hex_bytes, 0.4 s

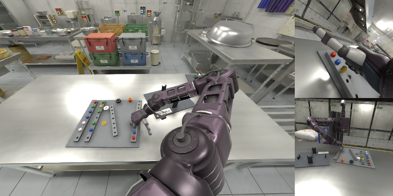R -65 494 274, -28 95 -16, -83 -32 -45, 2, tips 103 20 37, 17 35 54, 4 34 54, -8 32 50, -17 32 45. Base. Head -52 44. Camera 531, 0 70 72, 100 0 0

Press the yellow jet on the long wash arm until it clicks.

8167C28A8800800800F9D80080080080080080080080080080080080080D813801800800800800800
